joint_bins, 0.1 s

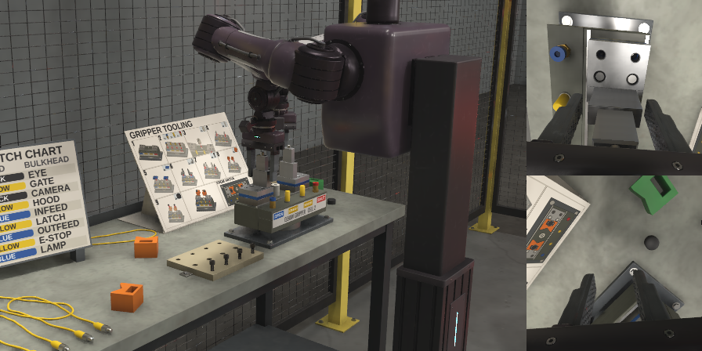R joints 105 42 -122 82 -70 14 -6, 551 -291 161, 0 0 -100, -70 -71 0, 38. L joints 101 -4 -112 84 -69 13 88, 438 -78 154, 0 1 -100, 100 -1 0, 64. Torso joints 844. Base. Camera -738 1449 657, 59 -77 -25, -79 -61 1

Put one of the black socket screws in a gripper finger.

128 128 128 128 128 128 128 89 131 129 131 130 125 130 128 148 128 128 128 128
